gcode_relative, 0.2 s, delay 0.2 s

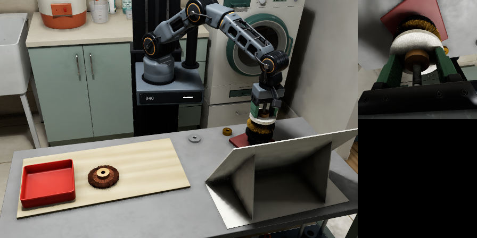R 516 335 159, 0 0 -100, 11 -99 0, 60. Camera 1489 -114 814, -82 12 -57, 12 99 4

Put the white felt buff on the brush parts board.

G91 G1 X0.0 Y0.0 Z0.0 A0.0 B0.0 C0.0 S20.4
